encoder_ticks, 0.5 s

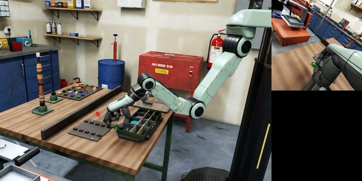R joints -35 30 97 -9 -87 21, 635 378 64, 2 12 -99, 97 22 5, 3, tips 22 39 129, 25 70 131, 8 53 76, -13 51 68. Torso joints 493. Base. Camera 396 1270 562, 16 -93 -32, -98 -19 5
1650,2385,3147,1944,1056,2290,3,22,39,129,25,70,131,8,53,76,-13,51,68,493,0,0,2048

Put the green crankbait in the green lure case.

1645,2187,3403,1896,1044,2512,0,23,46,126,26,64,128,8,53,76,-13,51,68,493,0,0,2048
